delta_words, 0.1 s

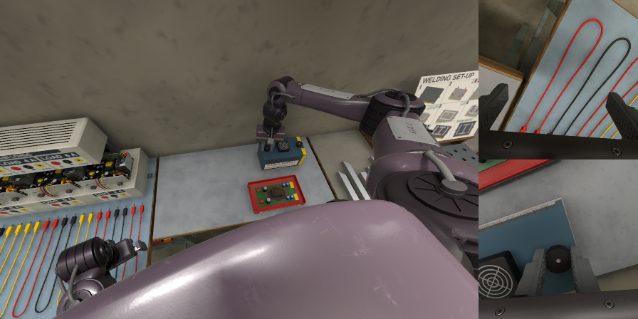R 124 631 456, 0 100 -4, -100 0 8, 27. L -355 617 24, -18 98 4, -83 -13 -55, 110. Base. Camera 749, 0 85 53, 100 0 0

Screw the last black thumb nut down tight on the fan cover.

R down 1 cw 2 close 9 L right 0 tipaway 0 B500500500
